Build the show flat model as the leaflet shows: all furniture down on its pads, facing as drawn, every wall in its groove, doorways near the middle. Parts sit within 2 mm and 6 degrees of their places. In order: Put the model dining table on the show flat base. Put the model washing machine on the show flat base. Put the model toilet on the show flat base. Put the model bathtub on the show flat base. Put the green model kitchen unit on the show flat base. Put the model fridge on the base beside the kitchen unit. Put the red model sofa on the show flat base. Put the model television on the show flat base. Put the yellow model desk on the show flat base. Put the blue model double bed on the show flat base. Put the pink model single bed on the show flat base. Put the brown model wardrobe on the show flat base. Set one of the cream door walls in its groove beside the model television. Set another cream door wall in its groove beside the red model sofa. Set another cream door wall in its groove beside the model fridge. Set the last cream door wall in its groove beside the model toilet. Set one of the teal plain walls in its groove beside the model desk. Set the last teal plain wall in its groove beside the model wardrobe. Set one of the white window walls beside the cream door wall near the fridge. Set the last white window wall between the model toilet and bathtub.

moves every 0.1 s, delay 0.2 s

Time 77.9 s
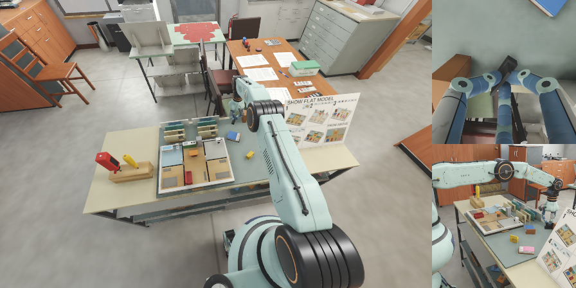C556 R530680422500600500404500527006t500489647i510507646m493506647e540590339

R500492500i491491493m510490492
R499483499
R497471494500499500500m509490493
R494462486500498499500
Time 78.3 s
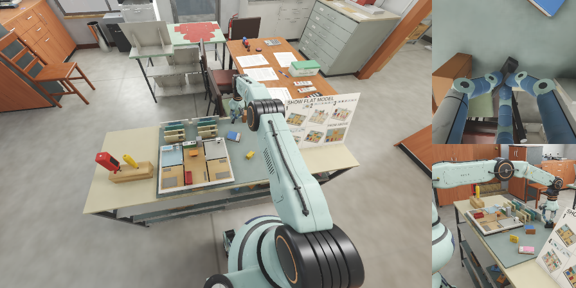C556 R530678422500600500404500527002t500490647i507506645m494506646e540589339

R488461473499497499500
R482469460499495500500i492490494m508490493
R477479449500493500500
R475487442499493499500
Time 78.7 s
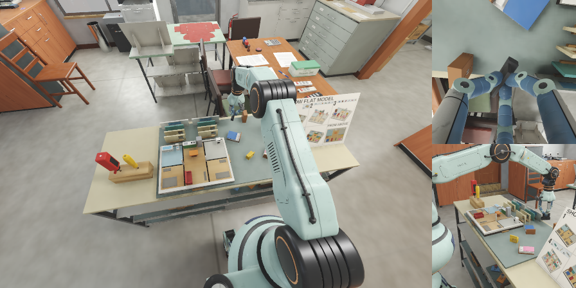C556 R526662414500600500403500523002t500490647i507506645m494506645e538569335

R474495440499493499500
R473499439499492499500i493490494m507489494
R473500440499492499500
R472501440499492499500
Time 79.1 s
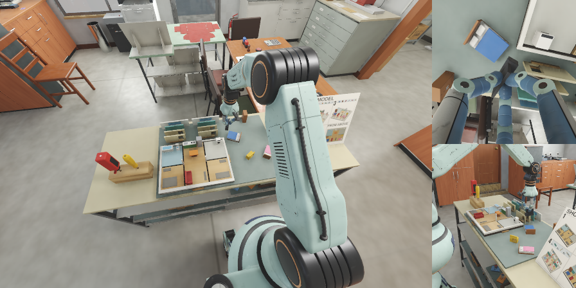C556 R515657388501600501401501512002t500490647i507506645m494506645e533544322

R473501440498492499500
R473500440498492499500
R473501440499492500500
R473502440499492500500
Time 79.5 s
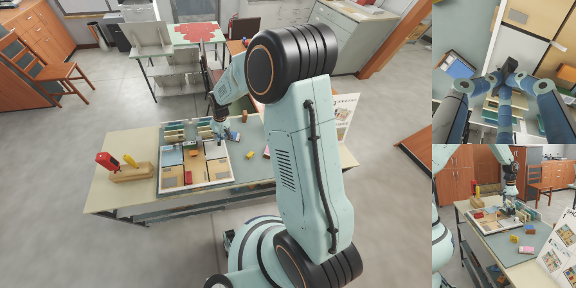C556 R505657365503600501400503502002t500490647i507506645m494506646e527531309

R473506440499492499500
R474511443499493499500t500514492m506489494
R479518454499494500500
R485524465499495500500t500513493i489492493m511492492
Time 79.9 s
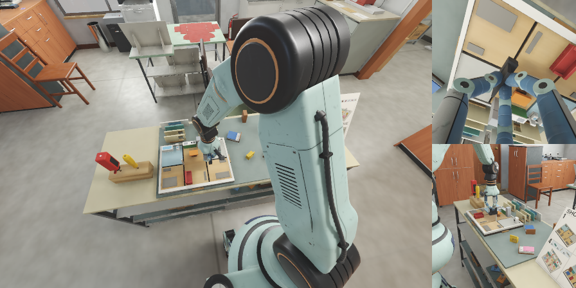C556 R492659335504600501401504488002t500490647i507506645m494506646e520524297

R491525481
R496520493
R499511499
R500504500
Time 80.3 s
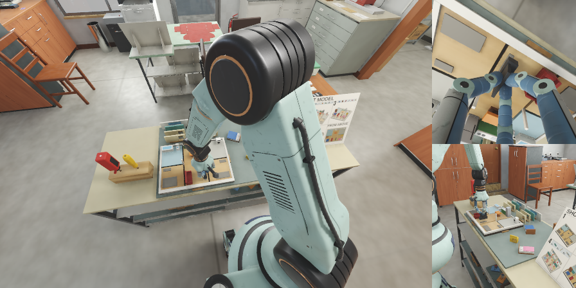C556 R486668323505600501402505482002t500490647i506506645m494506645e512526295

hold
hold
hold
R501502500500500498500
R501505499500501496500
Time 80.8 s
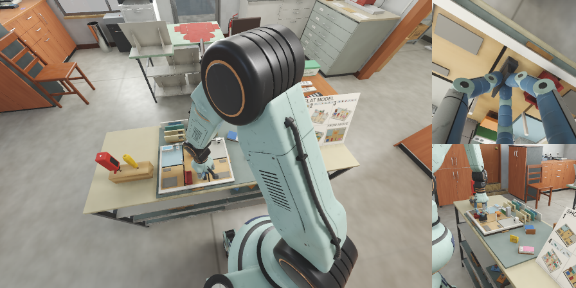C556 R486670322504600500402504483002t500490647i506506645m495506645e511528296

R500506499
R500505500501500499500
R500505500
R500505500
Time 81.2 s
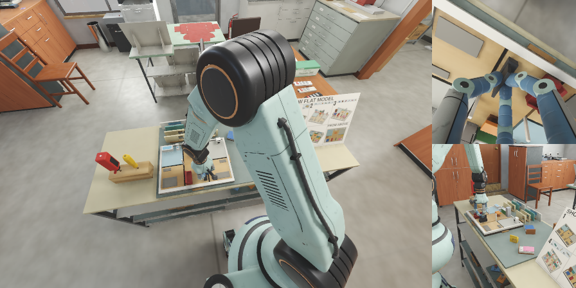C556 R486672322508600501402508483002t500490647i506506645m495506645e509530297

Rm510491493
R500501500
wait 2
Rt500508496i493494496m506494496
Rt500502499i498499499m502498499
Rt500498500i501501500m499501500
Rt500497500i503502500m497502500
Rt500493500i506503500m494503500
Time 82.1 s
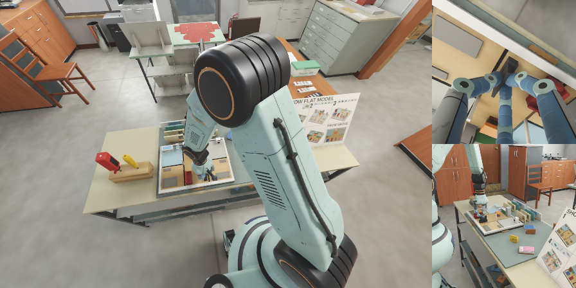C556 R486674322508600501402508483002t500490647i507506645m494506646e508531298

Rt500490499i508503500m491503500
Rt500493499i508502501m492502501
Rm494501501
hold
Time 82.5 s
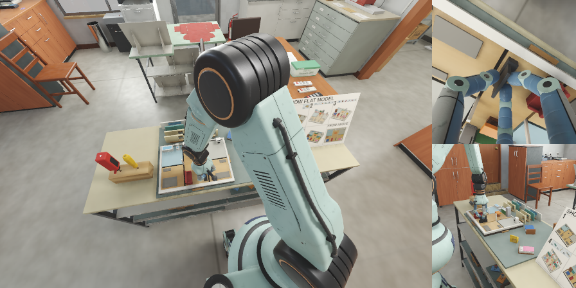C556 R486674322508600501402508483015t500483647i511509645m489509646e508531298

Rt500501500
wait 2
Rm499500500
hold
R500498500
R500491500
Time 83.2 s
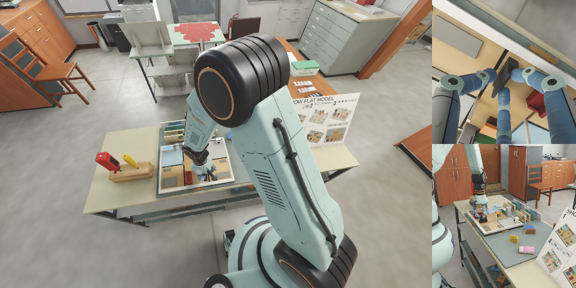C556 R486674322508600501402508483023t500480646i517510646m483510646e508531298

R502485500
R506484502500502500500
R514488507500506500500
R527492514500512501500
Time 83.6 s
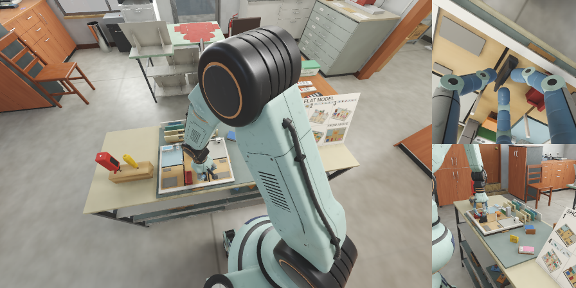C556 R487669322508600501402508484023t500480646i517510646m483510646e510529296

R540496521501518502500
R551498526501522502500
R556500528501525502500
R556500528501525501500
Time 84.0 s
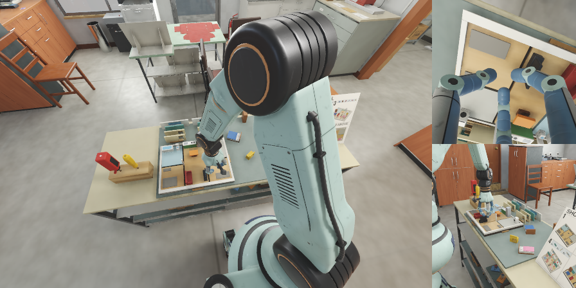C556 R498666328506600501400506500023t500480646i517510646m483510646e518525297

R558500529501526501500
R558500529501526501500
R556500528500524501500
R552501526500522501500
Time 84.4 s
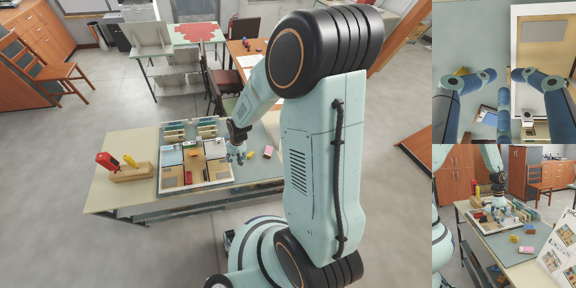C556 R522666340503600500408503538023t500480646i517510646m483510646e533525304

R544503522500519501500
R531505516500514500500
R517509509501508500500
R507513504501504500500
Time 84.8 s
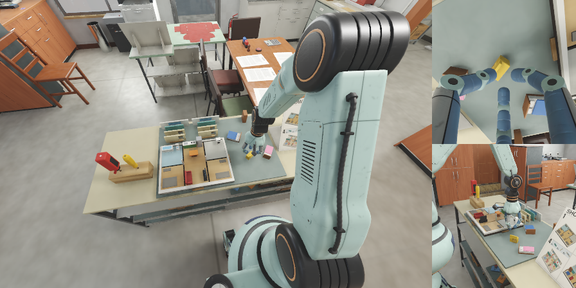C556 R546667352500600498427501568023t500480646i517510646m483510646e546528309

R502513501
R500508500
hold
hold
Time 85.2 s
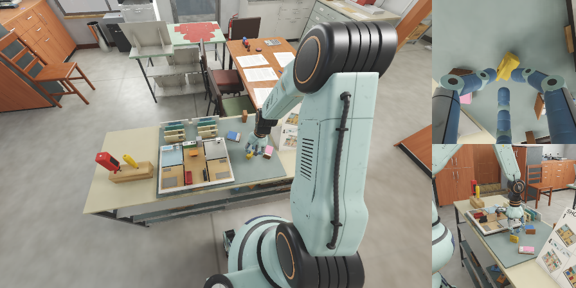C556 R549672354500600499431501572023t500480646i517510646m483510646e549531313

R499506501
R498514502500500499500
R498516502
R499513500
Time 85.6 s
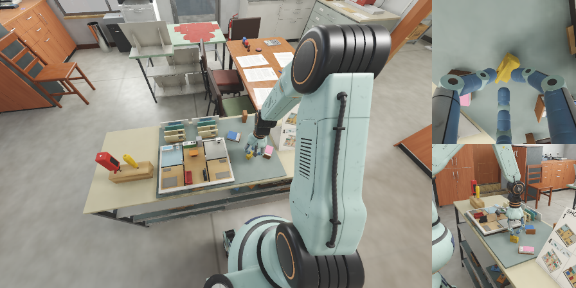C556 R549674354500600499431501572023t500480646i517510646m483510646e549533315

R501507500
hold
R500500500
hold
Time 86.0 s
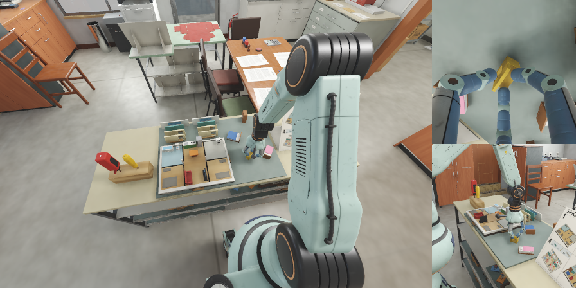C556 R549679354501600499431501572023t500480646i517510646m483510646e548537318

Rt500504500i496498500m504498500
hold
Rt500504500i496498500m504498500
Rt500504500i496498500m504498500
Rt500504500i496498500m504498500
Rt500504500i496498500m504498500
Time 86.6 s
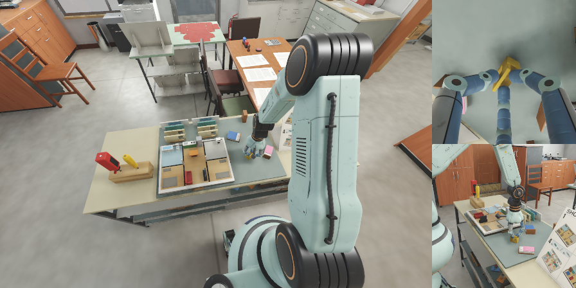C556 R548679354501600499431501572017t500483646i514508646m485508647e548537318

Rt500504500i496497500m504497500
Rt500499500i496497500m504497500
Ri496497500m500499500
Ri495496499m499500499
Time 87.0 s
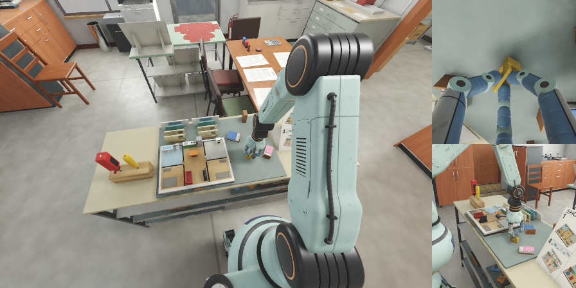C556 R549679354501600499431501572008t500487647i510506647m490506647e548537318

Rt500504499i497498498m504498498
Rt500509497i493495495m509495495
Rt500513494i490493492m514492492
Ri488492492m514492492
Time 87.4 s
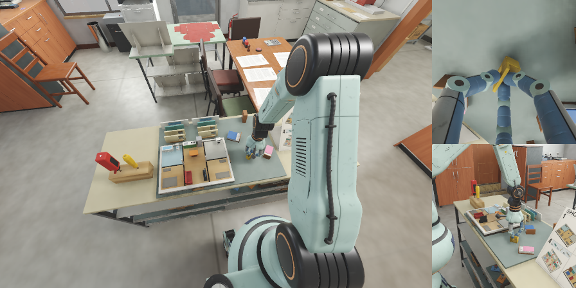C556 R549679354501600499431501572005t500486647i506504647m491505646e548537318

R500499500m513492492
R499492500500499500500
R498485499500496500500i488492492
R493480498500486500500
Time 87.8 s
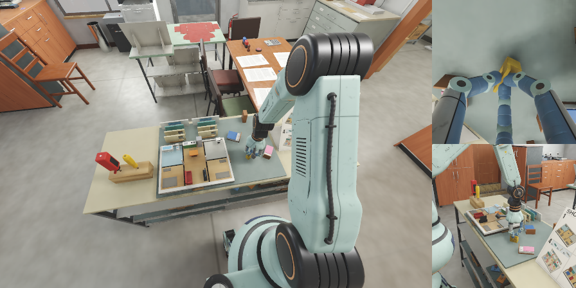C556 R549679354501600499431501572001t500488646i505504646m494505646e548536318

R486479497501475500500
R479484496501463500500
R475491495500454500500
R472495494500449500500
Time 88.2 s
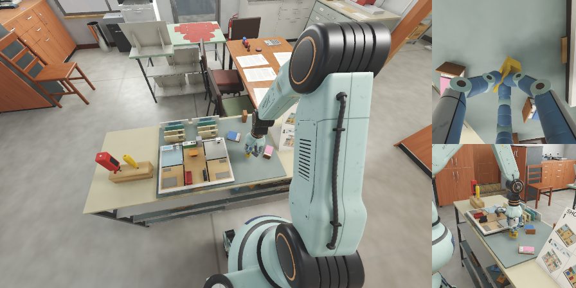C556 R545671354501600500417501556001t500488646i506504646m494505646e546531312

R471498494501449500500
R472500495501450500500
R472500495501448500500
R472500495501449499500
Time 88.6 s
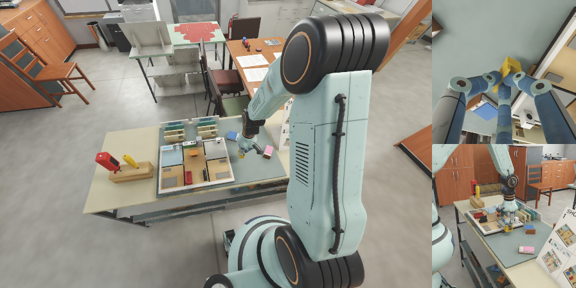C556 R535668351500600501400500496001t500488646i506504646m494505646e540528309

R473500494501450499500
R472500494501449499500
R472500494502449499500
R475502495502455499500
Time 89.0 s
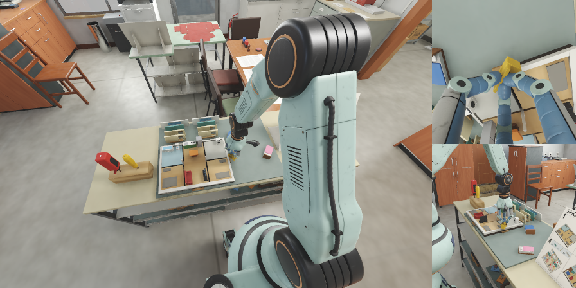C556 R521668349500600503439502421001t500488646i506504646m494504646e534528308

R479503496501462499500
R486504497500473499500
R492505499500484500500
hold
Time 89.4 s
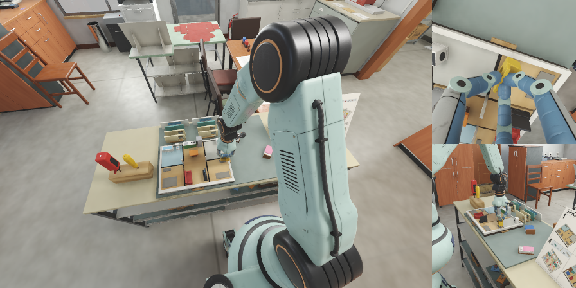C556 R511669347499600504496504400001t500488646i506504646m494505646e528529307

R499501500
R500500500500500500500
hold
hold
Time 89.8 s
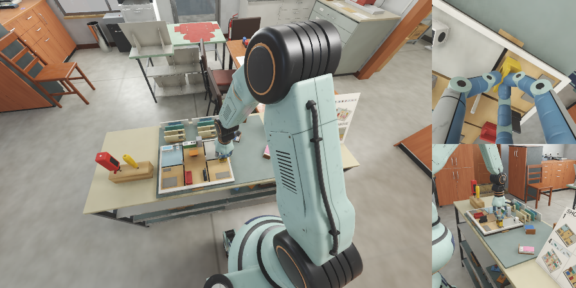C556 R508670346499600504517504402001t500488646i506504646m494504646e526530307

R501502500
R501504499500502501500
R501505499
R501505500
R500506500
